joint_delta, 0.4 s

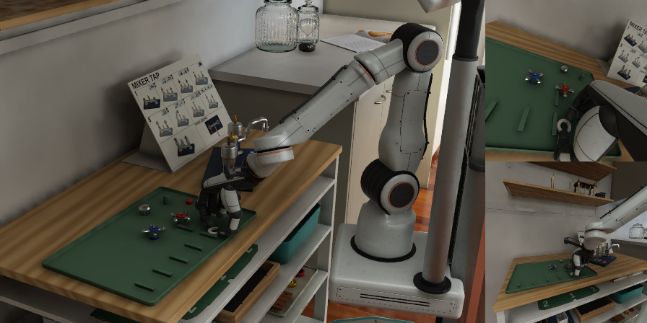R joints -30 -11 139 -62 45 95, 483 140 8, 10 16 -98, 81 -58 -1, 12, tips 24 42 155, 25 88 156, 9 62 99, -14 57 89, -30 56 80. Torso joints 296. Base. Camera 106 1601 857, 19 -90 -40, -98 -21 1

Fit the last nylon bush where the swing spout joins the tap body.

R499484490516521466488t500503499i500497500m500501496r500502496l501501498 B500500500
